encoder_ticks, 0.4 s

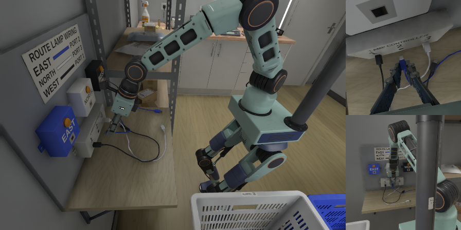R joints -28 40 -29 93 26 29 -6, 671 61 946, 40 -4 -91, -10 -100 0, 15. Torso joints 355. Base. Camera 548 580 1426, -17 -76 -62, -98 16 7
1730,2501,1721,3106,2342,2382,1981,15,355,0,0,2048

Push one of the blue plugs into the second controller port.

1750,2520,1726,3068,2343,2400,1977,0,355,0,0,2048
